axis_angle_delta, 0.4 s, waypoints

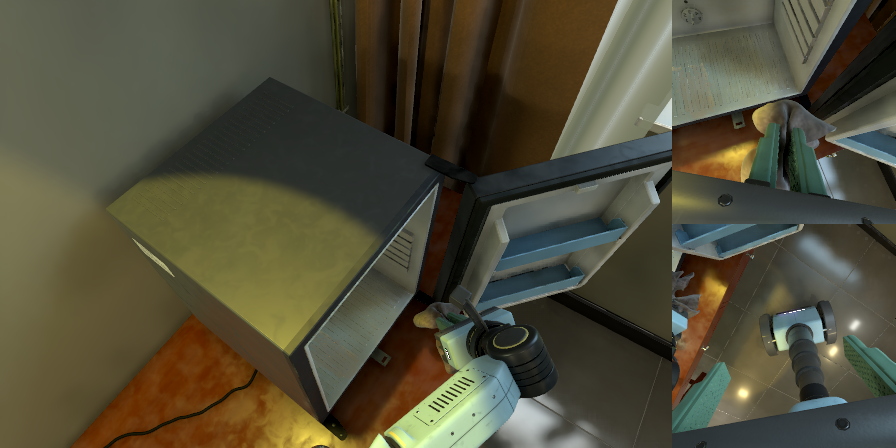R 356 29 1310, 0 0 -100, 0 -100 0, 110. L 446 307 1036, 59 16 -79, 25 -97 -1, 11. Camera 188 505 1785, 55 -4 -83, -17 -98 -6

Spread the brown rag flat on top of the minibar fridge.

right position: 0.0 0.0 0.0
left position: -0.3 -0.6 9.8; rotation: -0.27 0.89 -0.36 5.7; gripper: 0.7
